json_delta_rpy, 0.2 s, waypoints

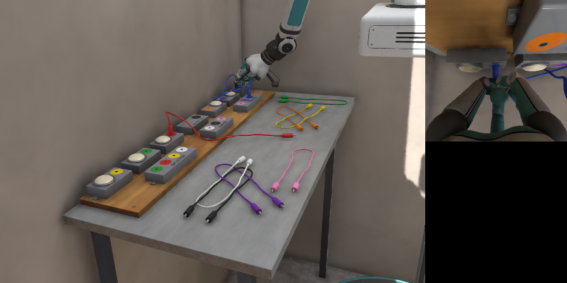R 668 -390 70, 76 -1 -65, 54 57 62, 21, tips 0 22 114, -6 5 130, 3 10 144, 15 -17 85, -13 1 145. Base. Camera 78 1074 473, 41 -83 -38, -91 -42 -5

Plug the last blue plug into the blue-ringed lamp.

{"arm": {"position": {"x": 0.6, "y": -0.1, "z": 0.0}, "rotation": {"roll": -0.1, "pitch": 0.0, "yaw": 0.0}, "grip": 0.17, "thumb": {"thumb_x": 0.0, "thumb_y": 3.1, "thumb_z": -3.6}, "index": {"index_x": -10.0, "index_y": 0.0, "index_z": -10.8}, "middle": {"middle_x": 5.0, "middle_y": 7.0, "middle_z": 0.0}, "ring": {"ring_x": -3.2, "ring_y": 0.6, "ring_z": 8.3}, "little": {"little_x": -3.5, "little_y": -1.5, "little_z": 0.0}}, "base": {"forward": 0.0, "left": 0.1, "turn_left": 0.0}}
